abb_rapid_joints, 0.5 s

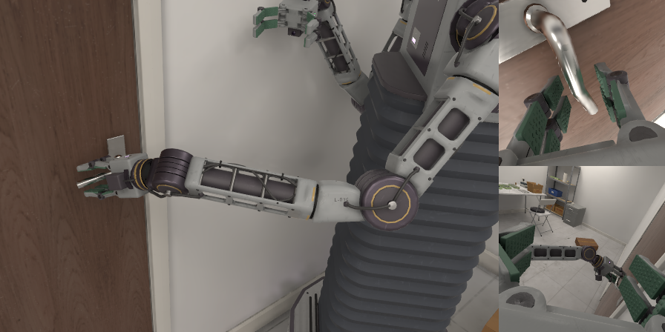R joints 11 -2 -22 134 -128 75 -26, 445 95 1321, 30 94 -17, 95 -31 0, 112. L joints 25 22 -9 72 58 -34 43, 811 316 1021, 86 -33 -39, -30 30 -91, 44. Torso joints 519. Camera 430 1082 1577, 5 -85 -53, -99 -11 7
T_ROB_R: MoveAbsJ [10.8,-2.5,-22.2,133.9,-128.3,75.3,-26.1], vmax, fine, tool0;
T_ROB_R: g_MoveTo 111.9;
T_ROB_L: MoveAbsJ [24.9,22.5,-9.2,72.2,57.9,-33.6,43.2], vmax, fine, tool0;
T_ROB_L: g_MoveTo 44.3;
Set_torso [518.8];

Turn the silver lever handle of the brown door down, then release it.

T_ROB_L: MoveAbsJ [26.4,21.8,-9.7,69.8,58.1,-33.0,42.3], vmax, fine, tool0;
